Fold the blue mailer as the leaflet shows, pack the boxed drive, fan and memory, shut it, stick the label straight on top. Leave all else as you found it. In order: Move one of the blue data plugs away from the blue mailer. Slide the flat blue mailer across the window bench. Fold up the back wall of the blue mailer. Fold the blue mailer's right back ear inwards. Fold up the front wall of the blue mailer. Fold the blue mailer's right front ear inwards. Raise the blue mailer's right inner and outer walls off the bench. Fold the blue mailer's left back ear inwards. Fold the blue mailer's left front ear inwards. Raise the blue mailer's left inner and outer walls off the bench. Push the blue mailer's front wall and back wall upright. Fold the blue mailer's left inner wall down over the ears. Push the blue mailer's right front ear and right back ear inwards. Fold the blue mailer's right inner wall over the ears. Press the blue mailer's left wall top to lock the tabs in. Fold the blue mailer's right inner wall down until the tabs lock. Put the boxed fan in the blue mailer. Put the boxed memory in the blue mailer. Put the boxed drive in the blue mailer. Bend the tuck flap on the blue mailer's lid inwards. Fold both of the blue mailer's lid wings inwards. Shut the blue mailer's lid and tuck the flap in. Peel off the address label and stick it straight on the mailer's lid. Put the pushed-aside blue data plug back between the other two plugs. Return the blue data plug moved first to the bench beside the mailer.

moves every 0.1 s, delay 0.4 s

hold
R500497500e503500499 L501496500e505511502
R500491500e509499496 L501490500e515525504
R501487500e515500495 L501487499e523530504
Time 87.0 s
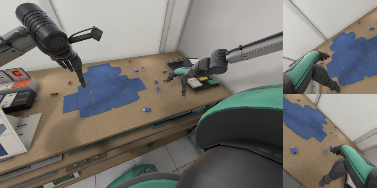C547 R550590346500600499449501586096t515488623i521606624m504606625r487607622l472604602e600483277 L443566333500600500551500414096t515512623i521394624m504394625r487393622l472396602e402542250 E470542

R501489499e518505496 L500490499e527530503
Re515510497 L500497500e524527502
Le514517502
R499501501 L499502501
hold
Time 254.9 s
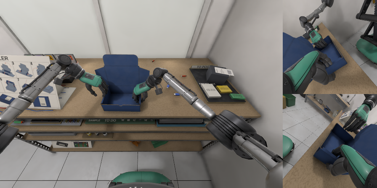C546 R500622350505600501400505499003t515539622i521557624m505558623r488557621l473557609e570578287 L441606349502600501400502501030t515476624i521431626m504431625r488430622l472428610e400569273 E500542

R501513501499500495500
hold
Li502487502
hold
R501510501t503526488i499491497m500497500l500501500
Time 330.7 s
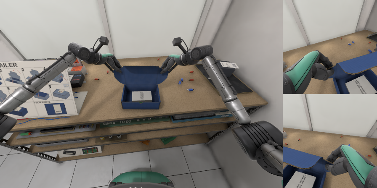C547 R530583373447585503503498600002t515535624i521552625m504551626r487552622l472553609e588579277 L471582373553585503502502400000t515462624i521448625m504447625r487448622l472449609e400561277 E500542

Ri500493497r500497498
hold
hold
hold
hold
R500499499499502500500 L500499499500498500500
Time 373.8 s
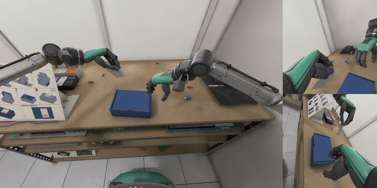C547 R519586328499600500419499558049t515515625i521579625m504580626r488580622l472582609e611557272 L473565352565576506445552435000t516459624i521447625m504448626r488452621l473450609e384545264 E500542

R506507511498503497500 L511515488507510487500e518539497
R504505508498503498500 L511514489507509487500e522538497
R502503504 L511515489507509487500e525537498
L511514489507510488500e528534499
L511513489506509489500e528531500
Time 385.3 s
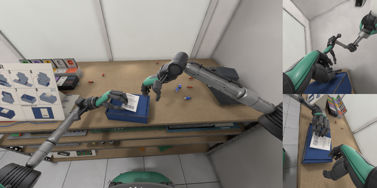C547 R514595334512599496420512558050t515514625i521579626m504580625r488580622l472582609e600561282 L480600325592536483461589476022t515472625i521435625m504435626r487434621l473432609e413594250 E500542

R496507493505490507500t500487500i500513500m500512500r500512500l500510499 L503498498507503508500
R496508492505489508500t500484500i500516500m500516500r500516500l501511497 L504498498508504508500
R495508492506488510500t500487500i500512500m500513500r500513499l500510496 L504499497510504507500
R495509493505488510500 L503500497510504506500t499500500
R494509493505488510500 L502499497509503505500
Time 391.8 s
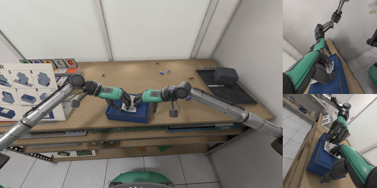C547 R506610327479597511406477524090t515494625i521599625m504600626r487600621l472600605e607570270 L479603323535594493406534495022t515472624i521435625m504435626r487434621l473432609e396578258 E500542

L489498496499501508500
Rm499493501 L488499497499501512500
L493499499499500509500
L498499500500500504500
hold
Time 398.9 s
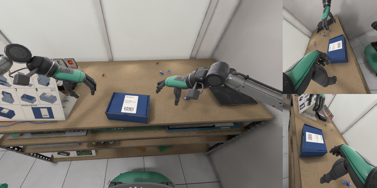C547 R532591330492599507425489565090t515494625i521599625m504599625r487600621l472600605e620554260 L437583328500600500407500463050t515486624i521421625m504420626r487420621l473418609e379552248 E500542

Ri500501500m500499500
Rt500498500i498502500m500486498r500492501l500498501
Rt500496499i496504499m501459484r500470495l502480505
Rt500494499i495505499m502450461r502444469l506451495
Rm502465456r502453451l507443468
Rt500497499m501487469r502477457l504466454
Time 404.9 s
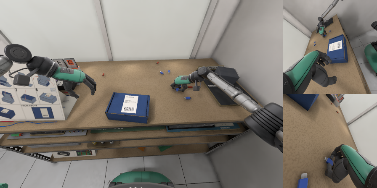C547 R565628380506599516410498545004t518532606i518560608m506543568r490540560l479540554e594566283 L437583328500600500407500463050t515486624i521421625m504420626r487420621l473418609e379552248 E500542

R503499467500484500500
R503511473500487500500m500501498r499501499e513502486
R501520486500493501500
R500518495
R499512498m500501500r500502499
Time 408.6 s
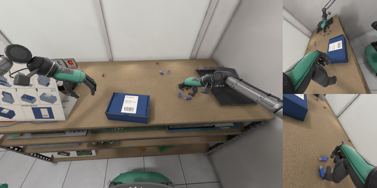C547 R572618362503600509432495573017t517525606i517569608m506543574r490540566l479539559e616561264 L437583328500600500407500463050t515486624i521421625m504420626r487420621l473418609e379552248 E500542

R506500497498520502500
R507502497498520501500
R507505496498518501500
R505505497499514501500
R503504498500509501500
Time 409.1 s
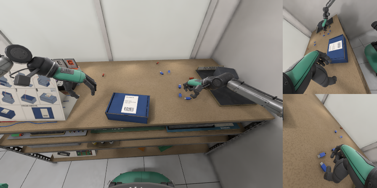C547 R575618360501600504462497592017t517525606i517569608m506543574r490540566l479539559e619559260 L437583328500600500407500463050t515486624i521421625m504420626r487420621l473418609e379552248 E500542

R501503499500505500500
hold
R499500500500500500500
hold
R500502500
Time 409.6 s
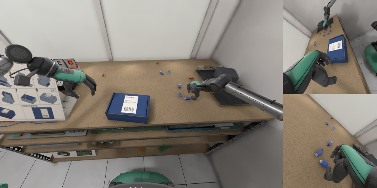C547 R578620359500600502490498599017t517525606i517569608m506543574r490540566l479539559e619560259 L437583328500600500407500463050t515486624i521421625m504420626r487420621l473418609e379552248 E500542

R500512499500503500500
R500522499500505500500
R500522500500504500500
R500517500
R501509500
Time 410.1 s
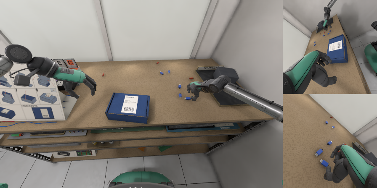C547 R578621359500600502492498600017t517525606i517569608m506543574r490540566l479539559e619560259 L437583328500600500407500463050t515486624i521421625m504420626r487420621l473418609e379552248 E500542

hold
hold
hold
Rt500502501i500498501
Rt501505500i501496500
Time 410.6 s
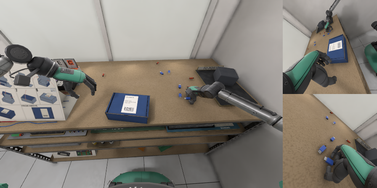C547 R578629359500600502496498600017t517525606i517569607m506543574r490540566l479539559e617564259 L437583328500600500407500463050t515486624i521421625m504420626r487420621l473418609e379552248 E500542

Ri501495500
Ri501495500
Ri500495500
Rt500501501i500496501
Rt500502501i500496501
Rt500503500i500495500
Rt500503500i500497500
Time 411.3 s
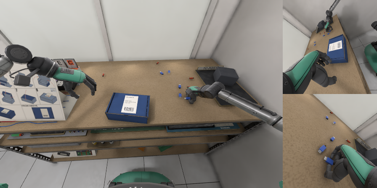C547 R578629359500600502496498600010t517529606i518564607m506543574r490540566l479539559e617564259 L437583328500600500407500463050t515486624i521421625m504420626r487420621l473418609e379552248 E500542

Rt500501499i500498499
Rt501504498i501496498m500500497r500500498l500500498
Rt501505497i501495497r500500497l501500497
Rm500500497r500500497
Rm500500497r500500497l501501497
Rm500500497r500500497
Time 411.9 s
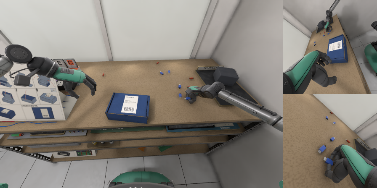C547 R578629359500600502496498600005t517531606i518560608m506543574r490540566l479539559e617564259 L437583328500600500407500463050t515486624i521421625m504420626r487420621l473418609e379552248 E500542

Rm500500497r500500497l500500498
Rm500500497r500500497l500500498
hold
Rm500500497r500501498l500501498
R500500500
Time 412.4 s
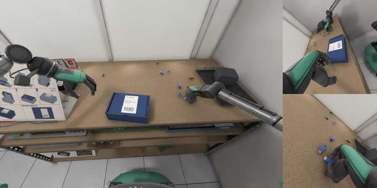C547 R578629359500600502496498600005t518532606i518560607m506544569r490540561l479540555e617564259 L437583328500600500407500463050t515486624i521421625m504420626r487420621l473418609e379552248 E500542

R500494500
R499486499t499504498m500501498r499501499l500501499
R494479495500501500500
R486477489500503500500
R472482480500507500500i501494497r500501499e503496498
R459489473500509501500
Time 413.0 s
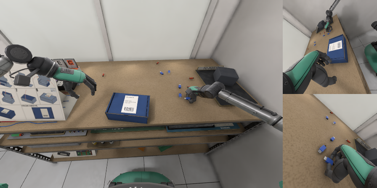C547 R578628359500600502496498600005t518532606i518560608m506544564r491541558l479541552e617564259 L437583328500600500407500463050t515486624i521421625m504420626r487420621l473418609e379552248 E500542

R451497472500510501500
R449501473500509500500
R449503473499509499500
R449504473499509499500
R452508474499509500500
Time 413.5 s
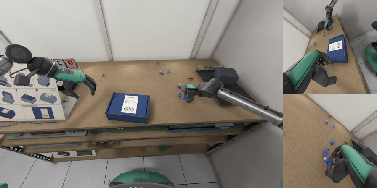C547 R567619351499600503505497600005t518532606i518560608m506545563r490542556l478542551e618562258 L437583328500600500407500463050t515486624i521421625m504420626r487420621l473418609e379552248 E500542

R458513477499507500500e473522513
R475518486499504499500
R491521495
R500516500
R501509500
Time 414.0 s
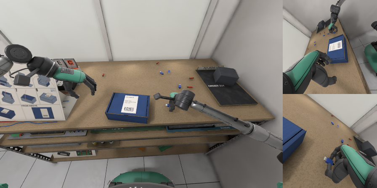C547 R541621336500600502522498597005t518532606i518560608m506545563r490542556l478542551e607575263 L437583328500600500407500463050t515486624i521421625m504420626r487420621l473418609e379552248 E500542

R501503500
hold
hold
hold
Rt500502499i501497499
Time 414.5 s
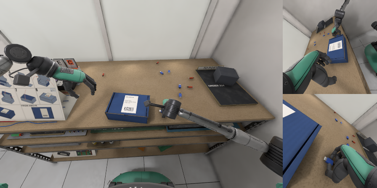C547 R534629333501600502526498597005t518532606i518560607m506545563r490542556l478542551e602579264 L437583328500600500407500463050t515486624i521421625m504420626r487420621l473418609e379552248 E500542

Rt499500500i500499500
Rt500499500i500501500
R500501500t500498500i500502500
Rt500497501i499503500
Rt500496501i499503500
Rt499491501i498510501m500499504r500500503l500499501
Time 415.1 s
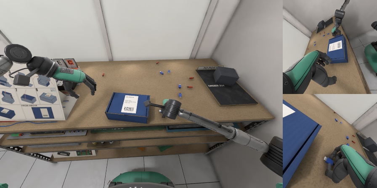C547 R534629333501600502526498597005t517532606i518561607m506545563r490542556l478542551e602579265 L437583328500600500407500463050t515486624i521421625m504420626r487420621l473418609e379552248 E500542

Rt499484502i498517500m500498507r500499504l501498505
Rt497483502i497520501m500498507r500497505l500499504
Rt497484501i498517501m500500506r500499505l500499503
Ri499508501m500501504r500500504l500500502
Ri500497501m500501503r500501503
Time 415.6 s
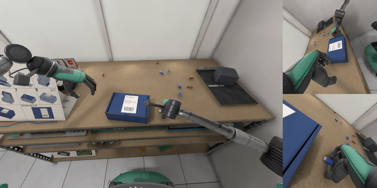C547 R534629333501600502526498597015t517526606i517568607m506544565r490542558l478541552e602579265 L437583328500600500407500463050t515486624i521421625m504420626r487420621l473418609e379552248 E500542

R501503498t502494500i501493501r500500502l501500502
R501501498500500500500t502495500r500500502
R501492498t502497500i500497500m500500501l500500502
R501477499t502499500
R505462500500497500500t501505500
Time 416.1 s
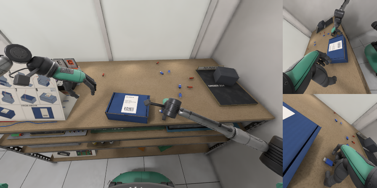C547 R534628333500600502526498597038t513511608i515584609m506543573r490541564l478540557e602579265 L437583328500600500407500463050t515486624i521421625m504420626r487420621l473418609e379552248 E500542

R513454499500492500500t500506500l501499501
R521452498500487500500t499505500e529469493
R526453497500485500500e534464487
R524461498500486501500
R516474498500490501500
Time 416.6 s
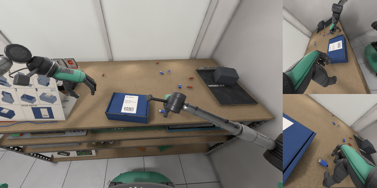C547 R536617332500600502523498597036t516510609i515580609m506543574r490541566l478540559e604577265 L438583328500600500407500463050t515486624i521421625m504420626r487420621l473418609e379552248 E500542

R508485499500495500500
R503494500
hold
hold
hold
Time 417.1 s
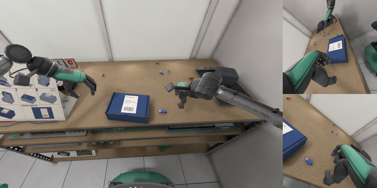C547 R546597331500600502501498600033t515514609i515580609m506543574r490541566l479539560e617562260 L437583328500600500407500463050t515486624i521421625m504420626r487420621l473418609e379552248 E500542

hold
hold
hold
hold
hold
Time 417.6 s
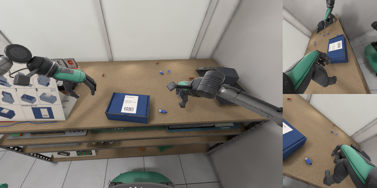C547 R547597331500600502500498600033t515514609i515580609m506543574r490541566l479539560e618561259 L437583328500600500407500463050t515486624i521421625m504420626r487420621l473418609e379552248 E500542

hold
hold
hold
hold
hold
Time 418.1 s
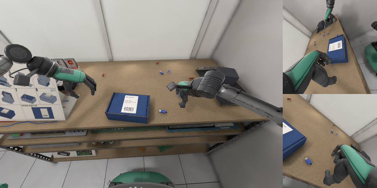C547 R547597331500600502500498600033t515514609i515580609m506543574r490541566l479539560e618561259 L437583328500600500407500463050t515486624i521421625m504420626r487420621l473418609e379552248 E500542

done
